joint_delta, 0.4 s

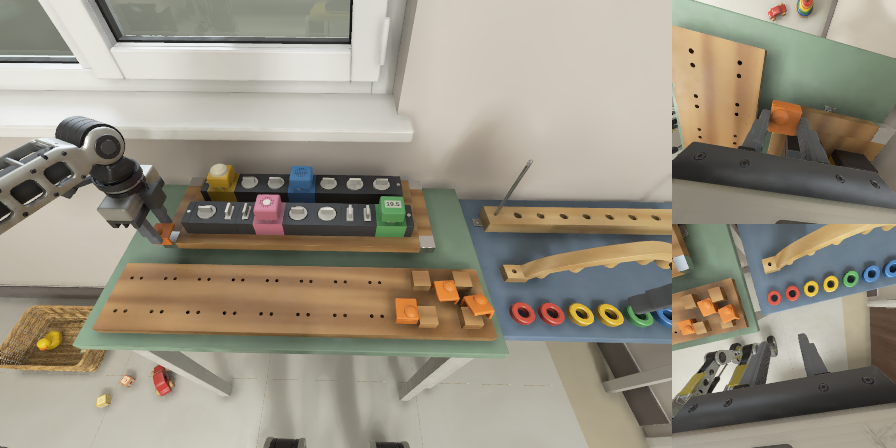R joints 88 109 -92 138 -98 78 -151, 268 -391 206, 17 0 -99, 0 -100 1, 40. L joints 44 55 -50 86 66 -88 113, 460 366 78, 0 0 -100, 100 1 0, 38. Torso joints 454. Base. Head 2 52. Camera 116 2 541, 62 2 -78, 3 -100 0

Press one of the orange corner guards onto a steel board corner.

L492481493477486519496490 B500500500
